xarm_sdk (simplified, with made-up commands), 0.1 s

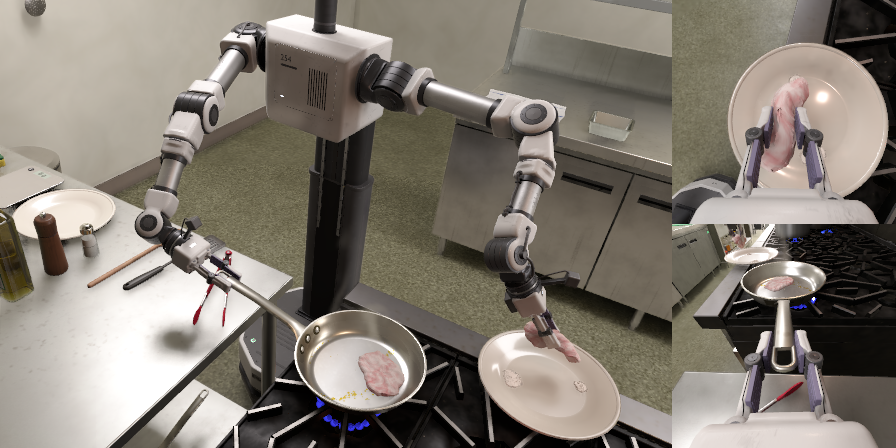R 636 181 129, -11 95 -30, 99 12 0, 26. L 345 822 123, -16 61 -78, 97 26 0, 26. Camera 1325 843 917, -72 -42 -55, -55 83 8
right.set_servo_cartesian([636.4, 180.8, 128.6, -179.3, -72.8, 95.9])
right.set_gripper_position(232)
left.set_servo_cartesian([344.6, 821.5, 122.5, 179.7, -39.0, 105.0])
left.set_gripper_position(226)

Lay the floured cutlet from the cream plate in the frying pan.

right.set_servo_cartesian([636.3, 180.9, 129.0, -179.2, -72.8, 95.9])
right.set_gripper_position(145)
left.set_servo_cartesian([344.4, 821.4, 122.5, 179.7, -39.0, 105.0])
left.set_gripper_position(221)
